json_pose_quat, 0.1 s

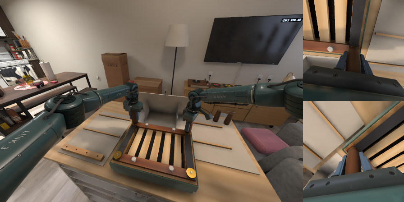R 550 -213 145, 0 0 -100, -77 64 0, 36. L 623 115 150, 0 0 -100, 34 94 0, 35. Base. Camera 119 1 582, 86 1 -52, 1 -100 0
{"right": {"position": [0.550, -0.213, 0.145], "rotation": [0.001, 0.423, -0.906, 0.002], "gripper": 0.036}, "left": {"position": [0.623, 0.115, 0.150], "rotation": [0.001, 0.170, 0.985, -0.002], "gripper": 0.035}, "base": [0.000, 0.000, 0.000]}

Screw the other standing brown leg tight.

{"right": {"position": [0.549, -0.213, 0.142], "rotation": [0.004, 0.531, -0.848, 0.000], "gripper": 0.046}, "left": {"rotation": [0.001, 0.020, 1.000, -0.002], "gripper": 0.050}}
